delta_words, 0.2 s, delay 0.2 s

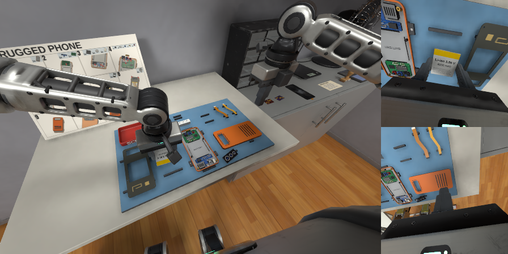R 223 270 361, 0 100 0, 91 0 41, 0. L -87 383 238, -5 99 11, -94 -1 -33, 57. Base. Head -15 47. Camera 410, 0 74 68, 100 0 0

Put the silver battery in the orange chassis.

R right 0 open 1 L right 7 up 22 tipnear 1 cw 9 tipleft 1 close 8 B500500500 E499500
